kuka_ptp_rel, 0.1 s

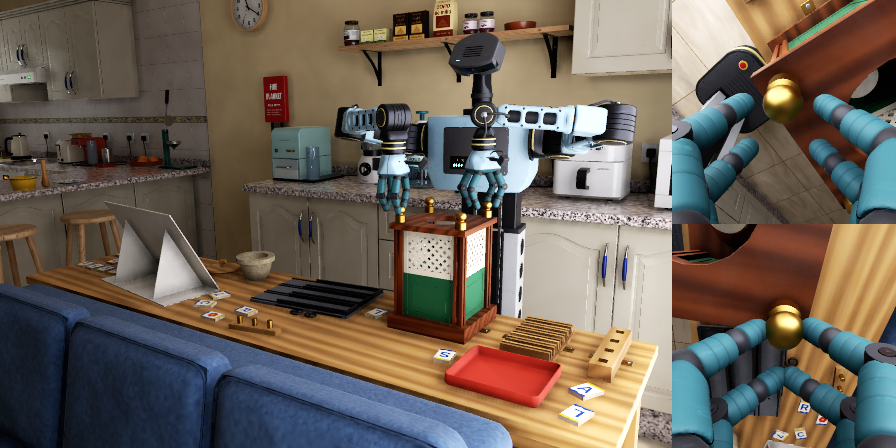R joints 103 20 -95 72 -78 93 -132, 544 -84 302, 1 0 -100, 100 6 0, 19, tips 18 -17 129, 19 18 130, -19 5 126, -19 -5 126. L joints 103 39 -88 115 103 -95 -142, 394 97 303, 0 0 -100, 78 -63 0, 39, tips 18 28 131, 19 -28 131, -19 -27 131, -19 27 131. Torso joints 718. Base. Camera 1854 474 556, -86 -47 -20, -48 88 -2

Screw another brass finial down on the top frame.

R: PTP_REL {A1 0.52, A2 0.17, A3 -0.65, A4 1.17, A5 0.39, A6 -0.55, A7 13.06}
R: GRIP(4.4)
L: PTP_REL {A1 0.85, A2 -0.37, A3 -1.22, A4 -0.87, A5 0.33, A6 0.80, A7 11.11}
L: GRIP(39.3)
